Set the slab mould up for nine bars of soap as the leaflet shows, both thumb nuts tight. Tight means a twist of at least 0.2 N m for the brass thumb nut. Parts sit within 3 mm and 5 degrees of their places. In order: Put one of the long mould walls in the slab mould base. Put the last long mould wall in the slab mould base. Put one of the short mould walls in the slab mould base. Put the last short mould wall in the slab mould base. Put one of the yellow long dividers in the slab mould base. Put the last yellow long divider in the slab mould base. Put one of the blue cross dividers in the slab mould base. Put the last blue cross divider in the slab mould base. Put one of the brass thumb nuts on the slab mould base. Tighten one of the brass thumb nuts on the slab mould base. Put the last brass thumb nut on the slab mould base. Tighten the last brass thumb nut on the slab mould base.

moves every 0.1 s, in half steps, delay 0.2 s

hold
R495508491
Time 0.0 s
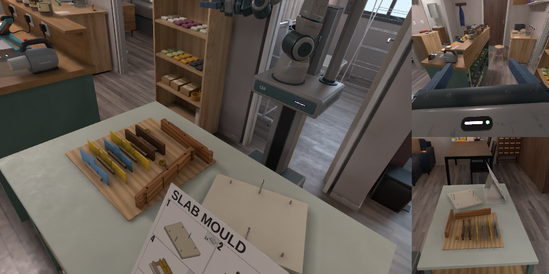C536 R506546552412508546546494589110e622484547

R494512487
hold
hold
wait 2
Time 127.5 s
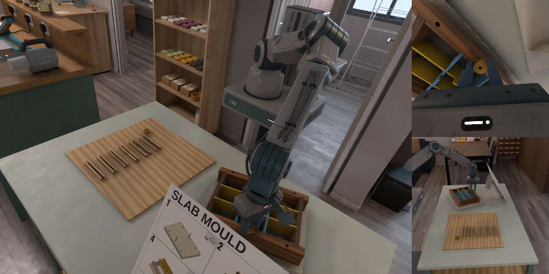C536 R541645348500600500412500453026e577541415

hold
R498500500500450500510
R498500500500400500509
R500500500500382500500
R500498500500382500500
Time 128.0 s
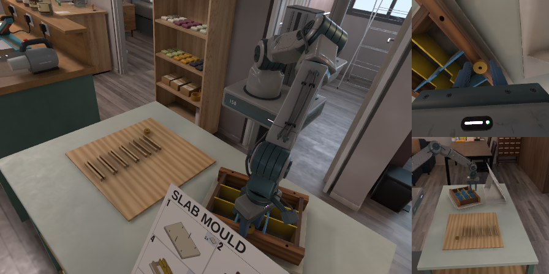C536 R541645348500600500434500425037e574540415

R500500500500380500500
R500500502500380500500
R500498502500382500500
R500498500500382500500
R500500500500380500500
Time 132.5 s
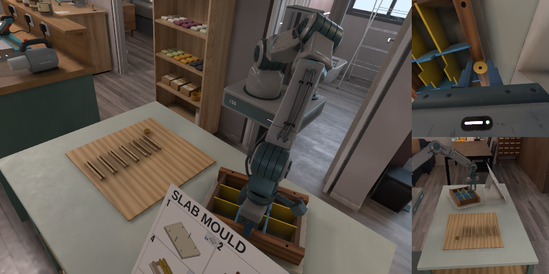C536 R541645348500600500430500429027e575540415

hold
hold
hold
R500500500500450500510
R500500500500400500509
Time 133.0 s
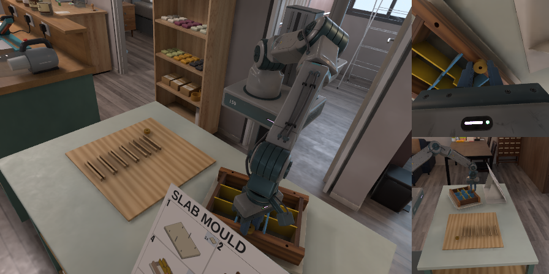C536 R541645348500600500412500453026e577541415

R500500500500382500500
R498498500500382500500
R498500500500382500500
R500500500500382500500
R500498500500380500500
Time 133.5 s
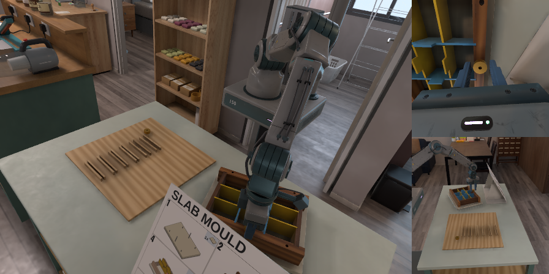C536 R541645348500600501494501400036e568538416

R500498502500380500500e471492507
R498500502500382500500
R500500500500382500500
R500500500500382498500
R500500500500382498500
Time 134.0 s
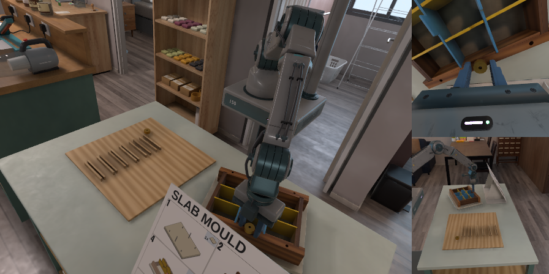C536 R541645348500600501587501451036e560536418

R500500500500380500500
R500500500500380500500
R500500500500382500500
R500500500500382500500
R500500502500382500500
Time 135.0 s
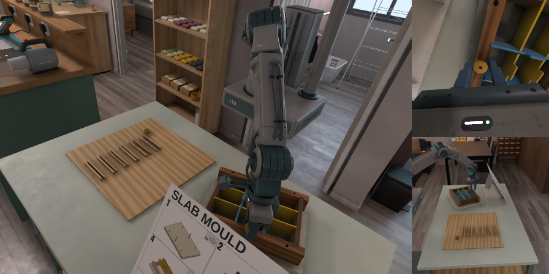C536 R542645348500600501484499599036e540539422

R500500500498382500500
R500498500500398500465
R500500500500476500500
R500502500500562500500
R500502500500604500500
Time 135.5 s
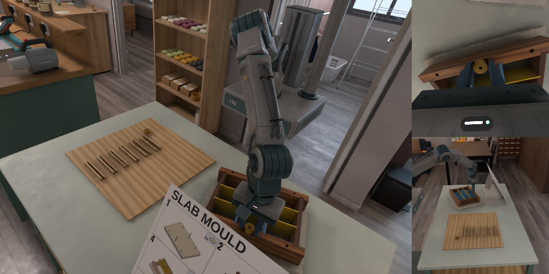C536 R541645348500600501417500556026e533542424

R500502500500610500500
R502502500500610500500
R502502500500612500500
R502502500500612500500
R502502500500610500500e539490490
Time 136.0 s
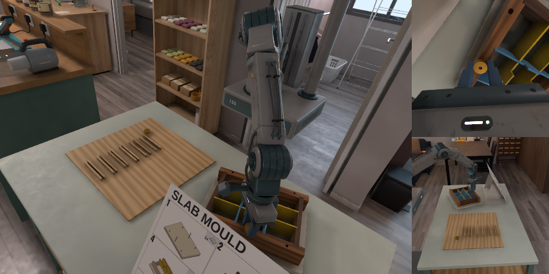C536 R541645348500600501502499600026e541538422

R502502500500610500500
R502502498502610500500
R500502498502610500500
R500502498500610500500
R500502498500610500500
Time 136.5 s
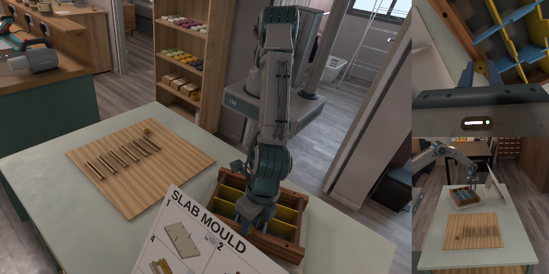C536 R541645349500600501587499549026e550536420

R500502498500610500500
R500502498500610500500
R500502498500610500500
R500502498500610502500
R500502498500610502500
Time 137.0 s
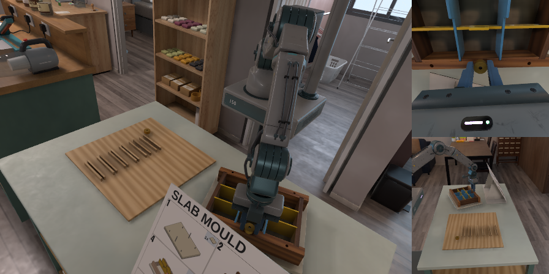C536 R541645349501600501587500450026e559536418

R500502498500610500500
R500502498500610500500
R498502498500610500500
R498502498500610502500
R498502500500612502500e539514492
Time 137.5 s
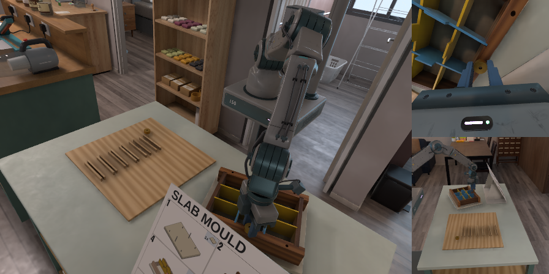C536 R541645348501600501501501400026e568538416

R500502500500604500500
R500502500500566500500
hold
hold
hold
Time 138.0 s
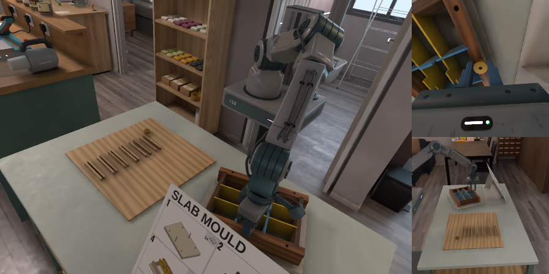C536 R541645348500600500437500422026e574540415

R498500500500502500516
hold
hold
hold
hold
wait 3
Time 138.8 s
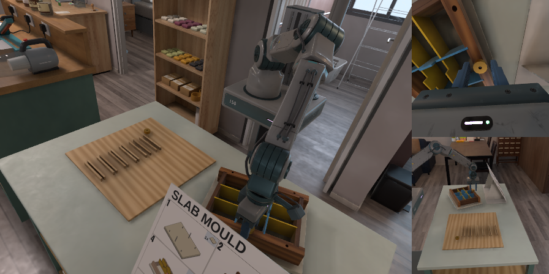C536 R540645348500600500436500423042e574540415

R498488502500498500500
R495464509500496500500
R480456529500486500500
R457468561500468500500
R438486584500456500503
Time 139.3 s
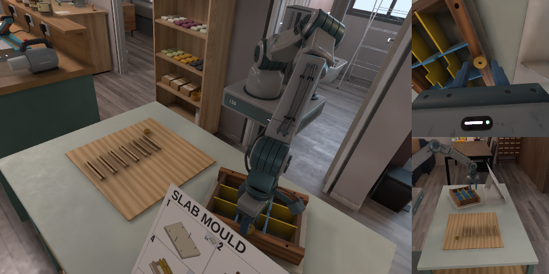C536 R539639351500600500440500420042e573535418

R431496593500452500500
R434502595502452500500
R434502595502452500500
R432502595500452500504
R432502597500450500500
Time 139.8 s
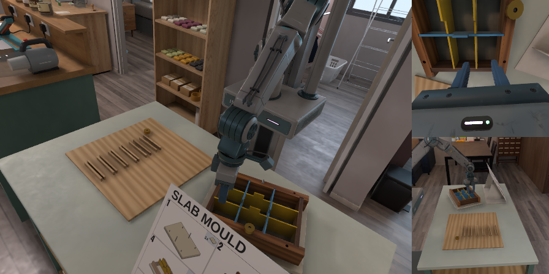C536 R521638375500600501479501402045e560520428

R434502597500450500500
R434502595500452500500
R432500595502452500500
R432502595502450500500
R431502593500450500500
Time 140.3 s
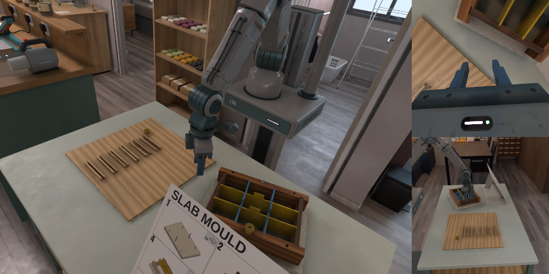C536 R503638401500600500525500403046e543512441

R434502595500452500500
R434502595500452500503
R434502595500452500500
R432502595500450500500
R432502595500450500500
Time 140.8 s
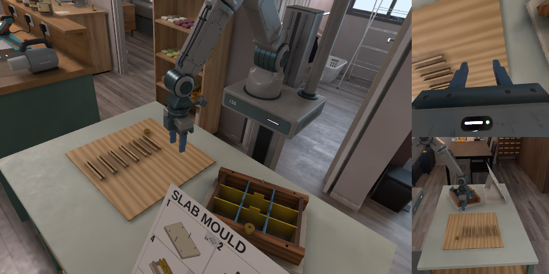C536 R485639427501600500566500425049e527509457

R432502595500452500500
R434502595500452500500
R434502595500452502500
R432502595500450502500
R437508589502454500500
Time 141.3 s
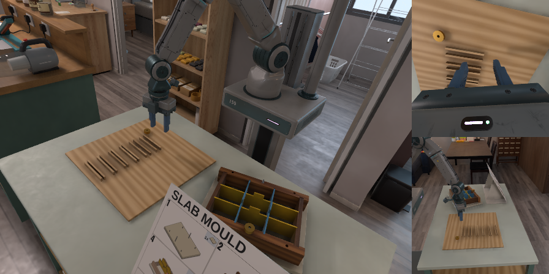C536 R467640452501600500592499462049e513509475

R443520579502458500500
R458534559500470500500
R480542529500486500500
R495546507
R500544498
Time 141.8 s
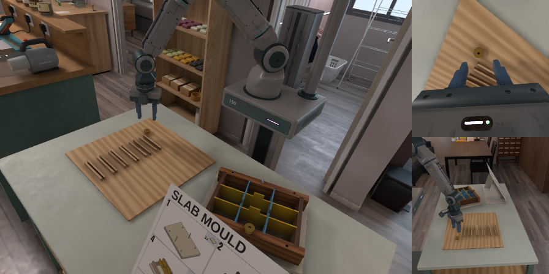C536 R454646470501600500600499493049e502516488

R500534500
hold
hold
hold
hold
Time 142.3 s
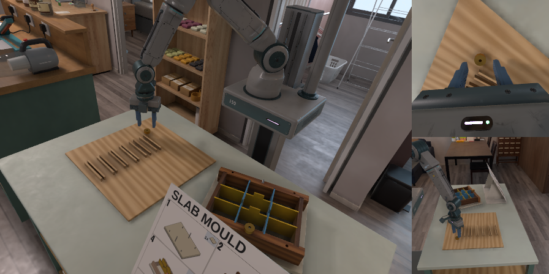C536 R454653470501600501600499493049e499520487

R500518500
R500536500498498502500
R498540500
R500532502
R500518502
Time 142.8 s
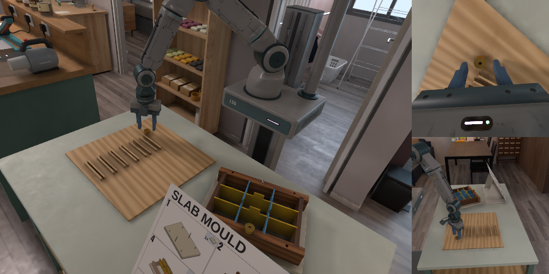C536 R454659470500600500600500494049e496524486

R500506500
hold
R500500500500500500460
R500500500500500500460
R500500500500500500460
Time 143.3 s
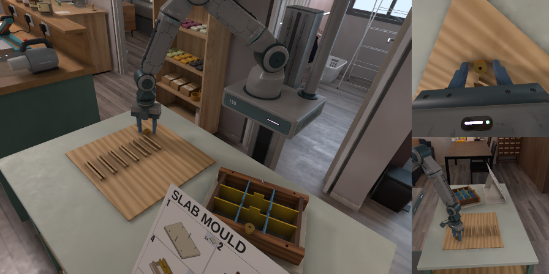C536 R454661470500600500600500494045e495526486

R500498500500500500490
R500498500500500500490
R500500500500500500490
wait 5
R500470500e516478496
R500438500e531458501
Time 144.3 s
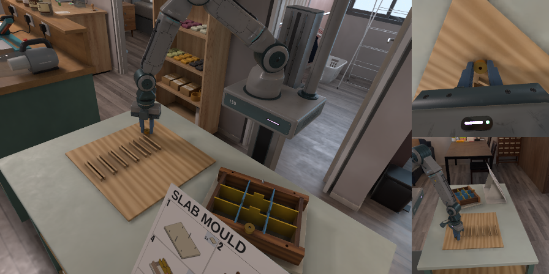C536 R454661470500600500600500494026e495526486

R502416500
R506408497500498500500
R522414485500482500500
R545430467500464500500
R571462447502442498500
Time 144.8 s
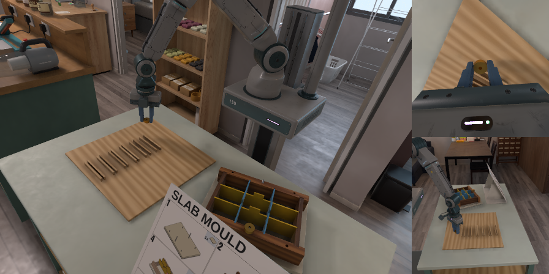C536 R455643470499600500600501496026e506512488

R589488434502424498500
R598500426500418500500
R600500426500418500500
R598500426500418500500
R598500426500418500500
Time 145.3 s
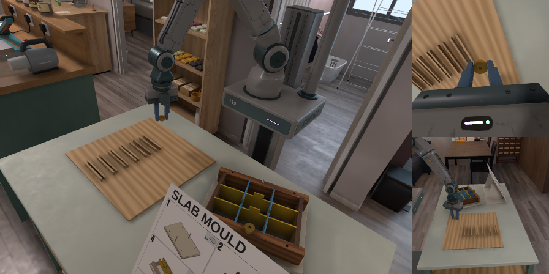C536 R477636454500600500583500555026e517504484

R598500426500418500500
R600500428500418498500
R600500426500418498500
R598500426500418500500
R598500426500418500500
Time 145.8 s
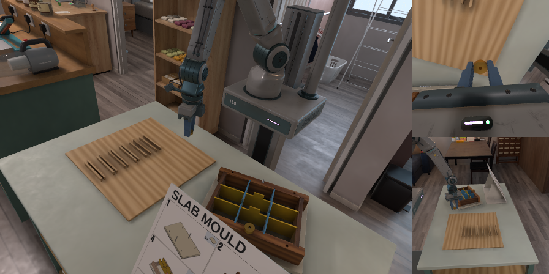C536 R506636432500600500512500599026e523502475

R598500428500418500500
R598500428500418500500
R600500426500418500500
R600500426500418498500
R598500426500418498500
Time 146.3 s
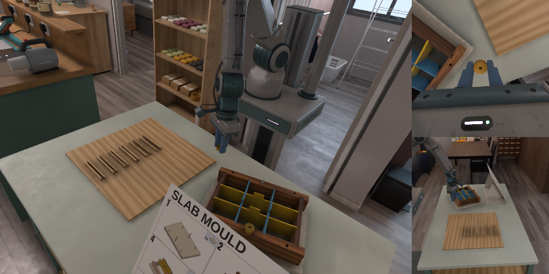C536 R530636415500600501445499584026e527505462

R596502429500418500500
R593504431500422500500
R569516449500444500500
R540528472500466498500
R517522489500484498500
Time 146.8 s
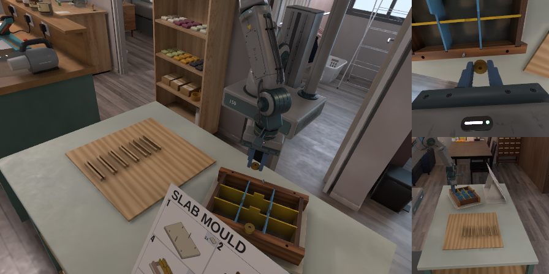C536 R556637396500600501403499524026e529514447

hold
hold
hold
hold
hold
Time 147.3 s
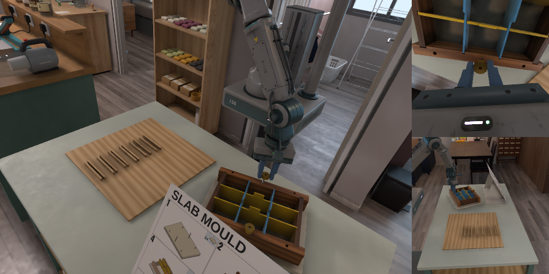C536 R559640393500600501401500513026e529517444

R500500498
R497502496
R495506497500502500500
R498510498
R500512500
R500512500
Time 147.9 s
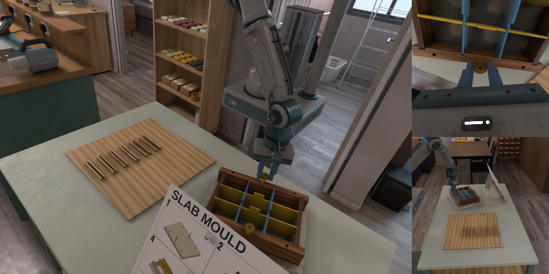C536 R559641393500600501401500515026e529518444

R500500500
hold
hold
hold
hold
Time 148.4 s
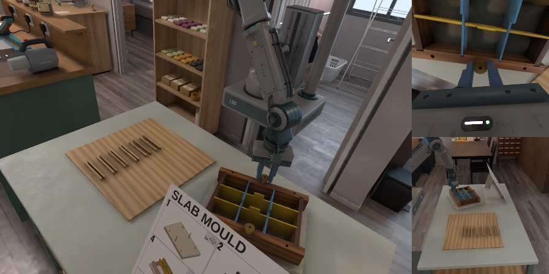C536 R559642393500600501401500514026e529518443

hold
R500492500
R500486500
hold
hold
hold
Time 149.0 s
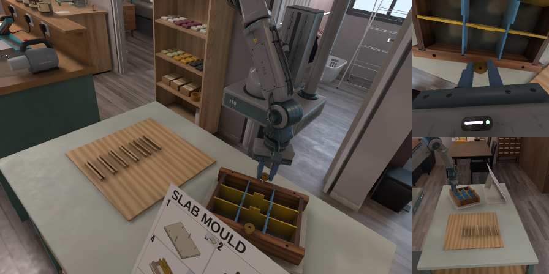C536 R559641393500600501401500515026e529517444

hold
R500502502
R500504502
R500508502
R500510500
R500512500
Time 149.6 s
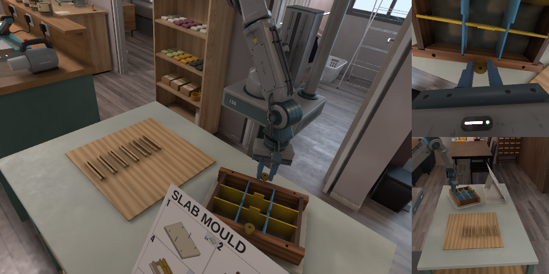C536 R559642393500600501401500515026e529517444

R500512500
R500510500
R500508500
R500500500
hold
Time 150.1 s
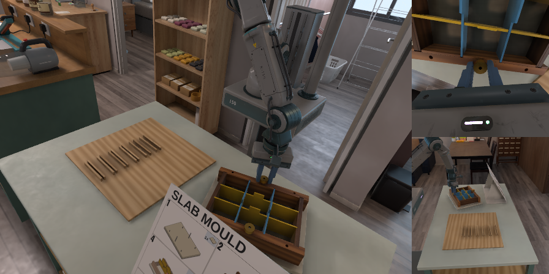C536 R559644393500600501401500515026e529519442

hold
hold
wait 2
R498502500500546500500
R500504500500596500500
R500504500500614502500
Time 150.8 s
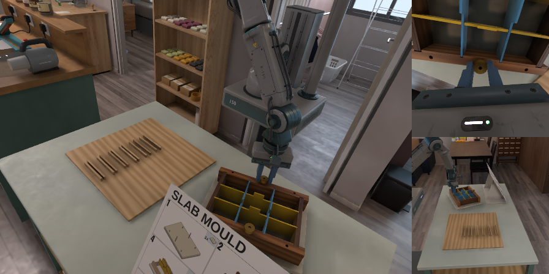C536 R559644393501600501404500527026e530518442

R500504500500616500500
R500504500500616500500
R500504500500616500500
R500504500500616500500
R500504500500618500500
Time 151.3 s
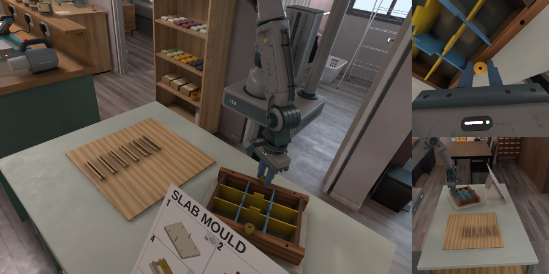C536 R559644393500600500478500598026e542513440

R500504500500618500500
R500504500500616500500
R500504498500616500500
R500504498500616500500
R500504498500616500500
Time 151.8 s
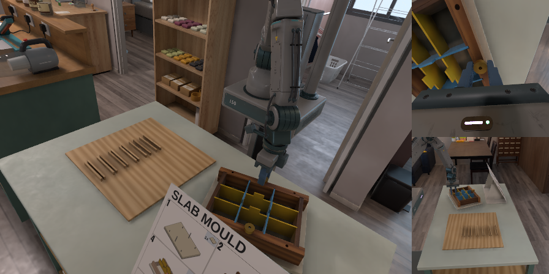C536 R559644393500600500576500565026e554510438

R500504498500616500500
R500504498500618500500
R500504498500618500500
R500504498498616500500
R500504498498616500500
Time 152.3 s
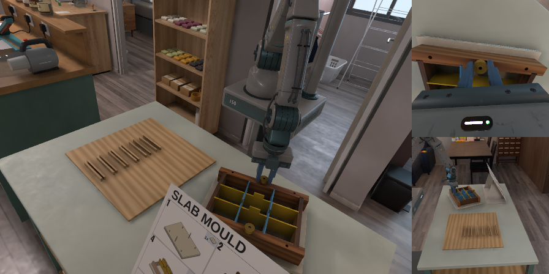C536 R559644393500600501593501463026e566510437

R500504498500616500500
R500504498500616500500
R498504498498616500500
R498504498498616500500e551512492
R498504498500618500500
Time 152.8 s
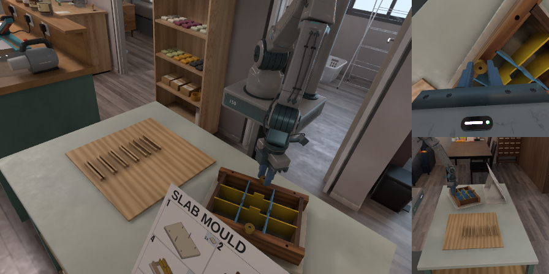C536 R559644393499600500511500401026e577511435

R498504498500610500500
R498502498498568500500
R498502498498524500500
hold
hold
